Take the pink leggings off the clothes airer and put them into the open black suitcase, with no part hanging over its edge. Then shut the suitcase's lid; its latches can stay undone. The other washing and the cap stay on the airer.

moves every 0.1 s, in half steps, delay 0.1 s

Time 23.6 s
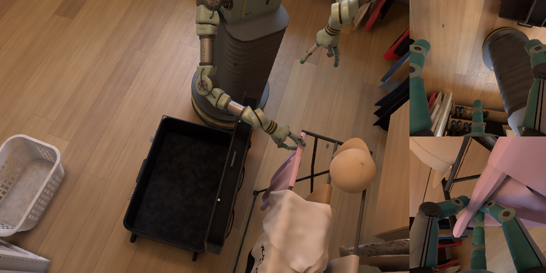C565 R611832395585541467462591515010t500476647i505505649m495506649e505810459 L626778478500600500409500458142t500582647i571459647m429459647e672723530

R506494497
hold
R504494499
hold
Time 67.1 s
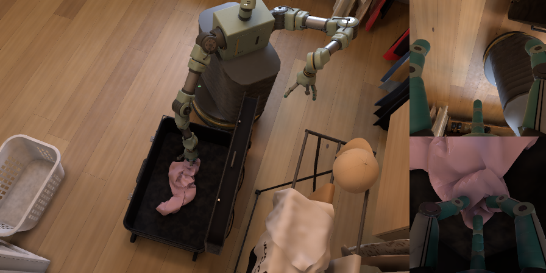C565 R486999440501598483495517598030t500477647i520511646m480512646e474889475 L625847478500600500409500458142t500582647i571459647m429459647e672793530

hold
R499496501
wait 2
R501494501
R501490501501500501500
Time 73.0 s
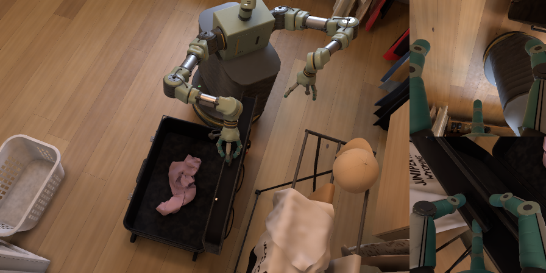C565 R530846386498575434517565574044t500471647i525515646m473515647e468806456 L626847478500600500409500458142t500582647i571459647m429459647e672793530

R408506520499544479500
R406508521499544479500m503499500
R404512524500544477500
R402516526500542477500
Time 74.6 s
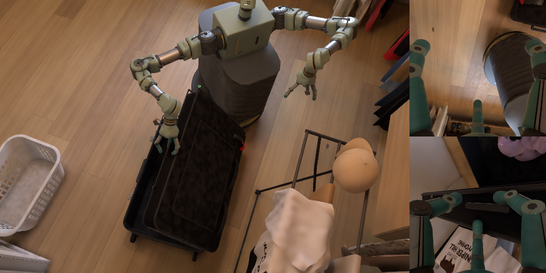C565 R457872403490582444591530527056t500465646i532517647m469517646e424829495 L625847478500600500409500458142t500582647i571459647m429459647e672793530

R401586533489510480500
R405590531488508481500t500497500i502505499m497502500
R409594533486508483500t500498500e485540571
R413598531485510484500t500497500i502505499m497502500e491546565
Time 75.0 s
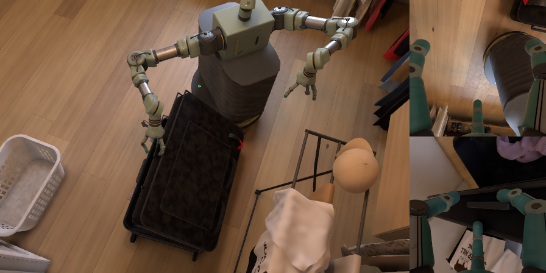C565 R440887408496580440596520520064t500461646i537520647m466519646e419836510 L625847478500600500409500458142t500582647i571459647m429459647e672793530

R419600532483510486500
R423604530482512487500t500496500i502505500m496502500
R429610530480512488500
R433614532479514490500t500496500i501505500m496502500
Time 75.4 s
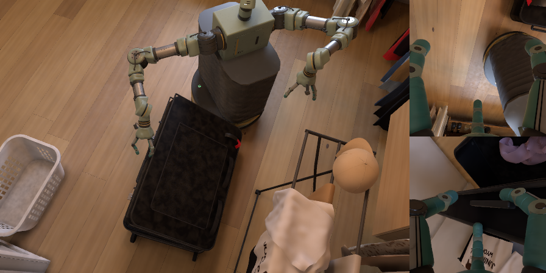C565 R426904412499574433598514514071t500457646i540522646m464521646e417844520 L625847478500600500409500458142t500582647i571459647m429459647e672793530

R440610530479514490500t500497500i500505500e517582531
R446604528477514491500e533620540
R454602525475514491500t500497500i500505499m497502500e560662547
R461608526473516493500i499503499e584680543
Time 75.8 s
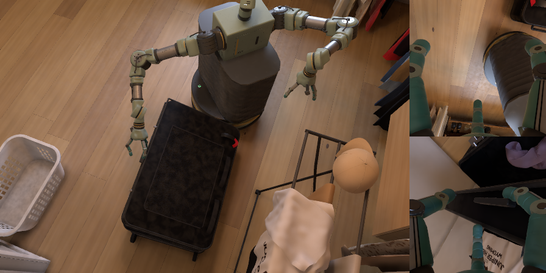C565 R415923417497566425599509505080t500454646i544526647m460523646e420857527 L625847478500600500409500458142t500582647i571459647m429459647e672793530

R471610525472516494500t500496500i500502499m497502500e594664528
R480600522473514495500i498501500e589632511
R483584520476514495500m498501500
R483570517477514497500t500498500m498501500
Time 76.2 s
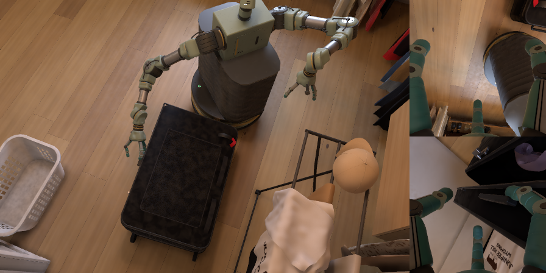C565 R408941421493553416600506495087t500450646i547526646m457525646e433884533 L625847478500600500409500458142t500582647i571459647m429459647e672793530

R487564515479512495500t500499500
R491560514479510495500t500499500e574564467
R496550510483508494500i494502499e544534465
R494538508487506496500e520512469
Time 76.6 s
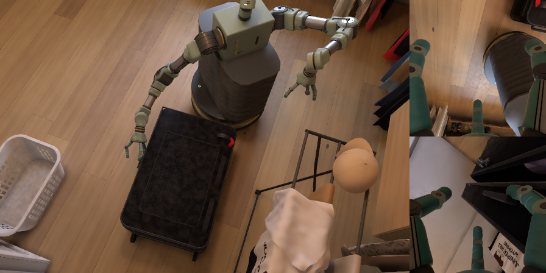C565 R405953423487543411599502487090t500448646i548527647m456526646e448899530 L625847478500600500409500458142t500582647i571459647m429459647e672793530

R494526506493504496500i493502499e510506470
R496520504496502496500i492502499e510502470
R496516501496500496500e507500470
R497514500497500494500e505498468
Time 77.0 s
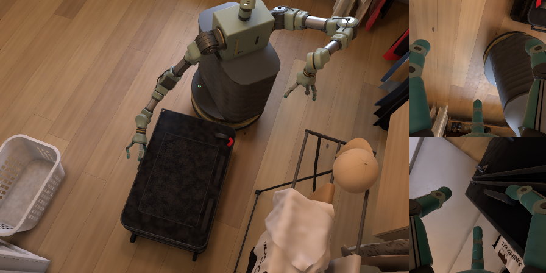C565 R405960424485538409599500484089t500448646i547527646m456526646e452902525 L625847478500600500409500458142t500582647i571459647m429459647e672793530

R497514500i492501500e499494467
R497512500499500496500e495490469
R499510501i497500500e493490476
R497506500i503499500e493492484
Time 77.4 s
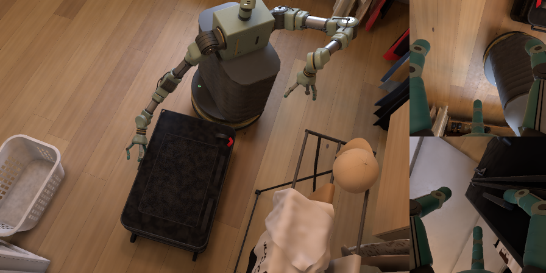C565 R404963424486538408599497484086t500448646i540528646m456526646e452901520 L625847478500600500409500458142t500582647i571459647m429459647e672793530

Ri505498500e496496490
hold
hold
hold
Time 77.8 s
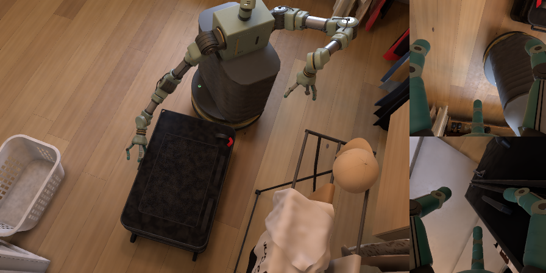C565 R404964424486537408599496484087t500448646i544526646m456526646e452900519 L625847478500600500409500458142t500582647i571459647m429459647e672793530

R500496506
R497496511499500499500
R491494525
R485490539t500498500i503501500m498501500
R484470552
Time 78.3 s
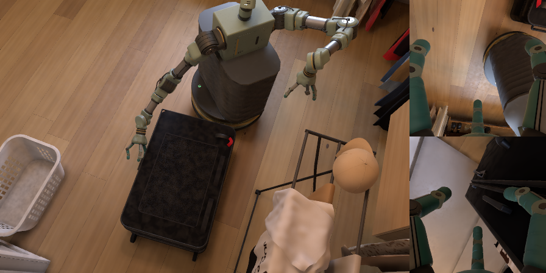C565 R403964426487537408599496484087t500448646i544526646m456526646e451900520 L625847478500600500409500458142t500582647i571459647m429459647e672793530

R488446559t500497500i503502500m497502500
R496414565t500496500i503502500m496502500
R503392567
R509384567t500496500i504502500m496502500
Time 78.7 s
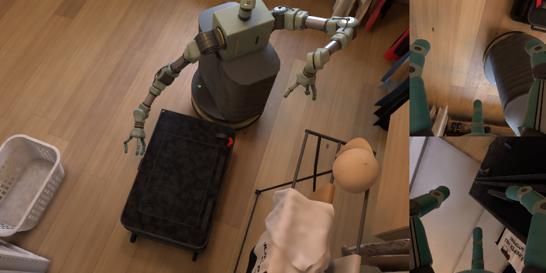C565 R401958435487538408599496484094t500445646i548528646m453527646e447899535 L625847478500600500409500458142t500582647i571459647m429459647e672793530

R511388560
R509412544t500498500m498502500
R508440528
R505468514500498500500t500499500
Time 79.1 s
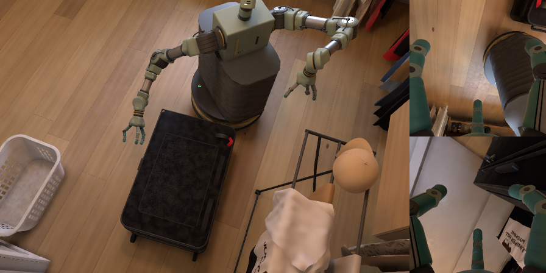C565 R402940445486538408599496484102t500441646i551529646m449529646e438887555 L625847478500600500409500458142t500582647i571459647m429459647e672793530

Rm499500500
hold
hold
hold
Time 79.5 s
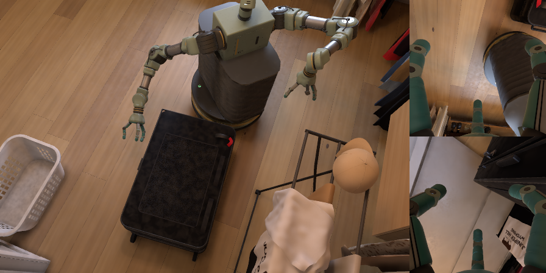C565 R403937446487538408599496484103t500440646i551530646m449530646e436884558 L625847478500600500409500458142t500582647i571459647m429459647e672793530

hold
hold
hold
hold
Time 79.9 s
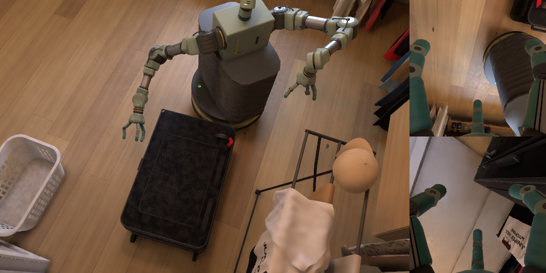C565 R403937446487538408599496484103t500440646i551530646m448530646e437884558 L625847478500600500409500458142t500582647i571459647m429459647e672793530

hold
hold
hold
hold
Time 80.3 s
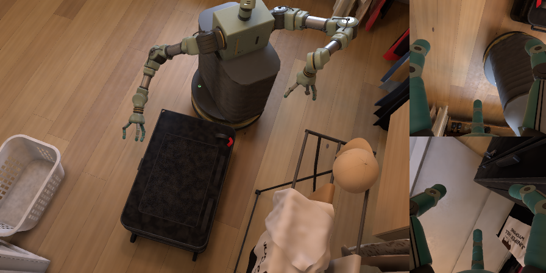C565 R403937446487538408599496484103t500440646i551530646m448530646e437884558 L625847478500600500409500458142t500582647i571459647m429459647e672793530

done
